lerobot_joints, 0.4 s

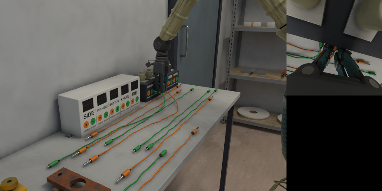R joints 143 11 -14 109 0 -31 -1, 680 -422 55, 1 -1 -100, -28 -96 1, 13. Torso joints 541. Camera 423 799 433, 26 -91 -32, -96 -28 -1
{"j1.pos": 142.9, "j2.pos": 10.7, "j3.pos": -14.5, "j4.pos": 109.4, "j5.pos": -0.4, "j6.pos": -31.5, "j7.pos": -1.2, "grip.pos": 12, "t1.pos": 540.9}

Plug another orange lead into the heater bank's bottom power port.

{"j1.pos": 143.2, "j2.pos": 10.9, "j3.pos": -14.5, "j4.pos": 109.6, "j5.pos": -0.4, "j6.pos": -31.1, "j7.pos": -1.3, "grip.pos": 22, "t1.pos": 541.0}
